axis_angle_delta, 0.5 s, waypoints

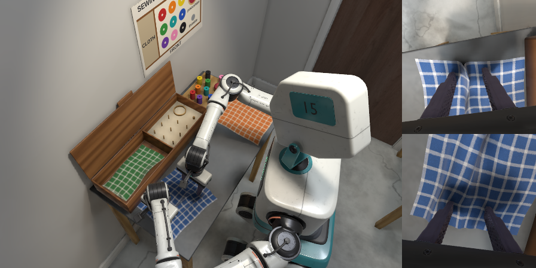R 394 57 16, 7 -1 -100, 96 -28 7, 60. L 461 218 16, 7 -2 -100, 96 -27 7, 50. Base. Camera 202 528 1107, 19 -55 -81, -94 -34 1

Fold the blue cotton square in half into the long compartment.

right position: -0.5 0.1 -0.2; rotation: -0.32 0.94 0.13 0.4; gripper: 6.0
left position: -1.1 0.2 -0.2; rotation: 0.18 0.89 -0.42 0.7; gripper: 5.1
base: 0.0 0.0 0.0
